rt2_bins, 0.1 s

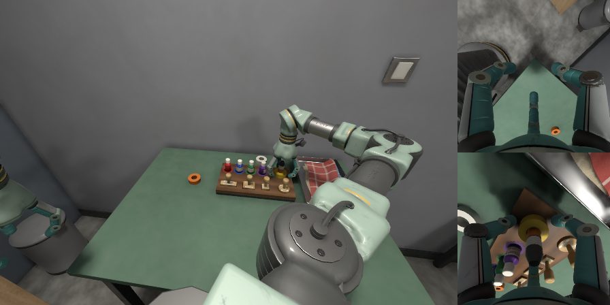R 161 -682 46, 0 1 -100, -45 89 1, 66, tips 0 -41 146, 35 21 146, -35 20 146. L 532 -41 183, 16 13 -98, 98 6 17, 67, tips 0 41 146, 36 -21 147, -36 -21 146. Base. Head -60 34. Camera 68 -80 535, 41 -71 -57, -87 -50 0

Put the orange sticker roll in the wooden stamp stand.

0 128 128 130 128 128 128 136 128 128 128 128 128 128 128 128 128 128 128 128 128 128 128 135 128 128 128 128 128 128 128 128 128 128 128 128 128 128
